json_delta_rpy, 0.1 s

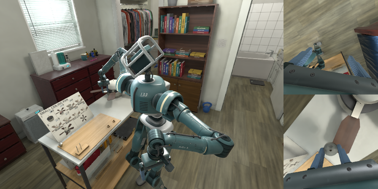R 37 -638 187, -1 -1 -100, -98 18 1, 39. L 349 370 263, 1 0 -100, 93 -36 1, 110. Base. Camera 655 650 906, -57 -66 -49, -74 67 -4

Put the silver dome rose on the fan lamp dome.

{"right": {"position": {"x": -15.5, "y": -12.4, "z": 7.1}, "rotation": {"roll": 0.0, "pitch": 0.1, "yaw": -3.8}, "grip": 0.32}}
